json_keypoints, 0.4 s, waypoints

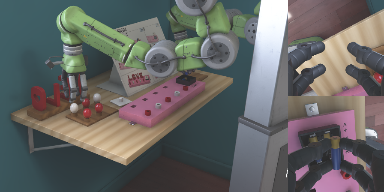R 507 -265 95, -32 -10 -94, -93 -15 33, 8, tips 18 -12 146, 18 12 146, -18 12 146, -18 -12 146. L 404 405 176, 0 0 -100, 97 -23 0, 30, tips 18 23 147, 18 -23 147, -18 -23 147, -18 23 147. Base. Camera -691 1073 732, 68 -61 -40, -65 -76 4
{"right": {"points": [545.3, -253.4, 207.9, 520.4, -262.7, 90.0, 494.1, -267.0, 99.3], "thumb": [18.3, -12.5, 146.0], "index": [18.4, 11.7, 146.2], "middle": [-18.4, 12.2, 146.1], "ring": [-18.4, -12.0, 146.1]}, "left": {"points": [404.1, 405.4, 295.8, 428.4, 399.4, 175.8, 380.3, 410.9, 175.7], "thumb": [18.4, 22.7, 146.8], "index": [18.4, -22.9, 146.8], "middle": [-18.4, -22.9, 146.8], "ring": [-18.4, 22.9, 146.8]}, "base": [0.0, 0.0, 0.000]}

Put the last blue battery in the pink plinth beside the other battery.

{"right": {"points": [544.6, -250.1, 196.8, 513.5, -259.5, 80.8, 495.5, -264.5, 87.8], "thumb": [18.3, -3.6, 142.1], "index": [18.4, -2.5, 140.1], "middle": [-18.4, -1.8, 140.3], "ring": [-18.4, 2.0, 140.3]}, "left": {"points": [404.1, 405.0, 296.3, 428.6, 399.0, 176.3, 380.0, 410.6, 176.2], "thumb": [18.4, 22.8, 146.9], "index": [18.4, -23.2, 146.9], "middle": [-18.4, -23.2, 146.9], "ring": [-18.4, 23.2, 146.9]}, "base": [0.2, -0.1, 0.000]}
